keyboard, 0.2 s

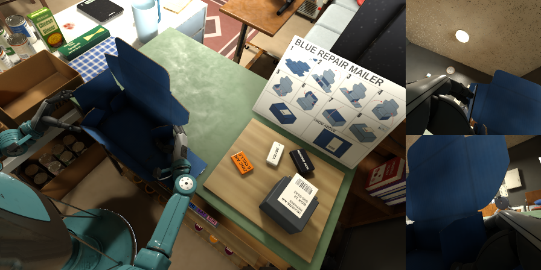R -76 704 401, -64 44 63, 50 -37 78, 45, tips 24 20 124, 21 81 126, 4 78 125. L -350 625 425, 100 5 6, 2 58 -81, 96, tips 15 9 124, 22 -104 125, 4 -103 125. Base. Camera 720, 8 86 50, 100 -9 0

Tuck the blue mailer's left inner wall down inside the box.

R> z5 L> d25 r5 w10 i2 e10 j2 index -1 1 1
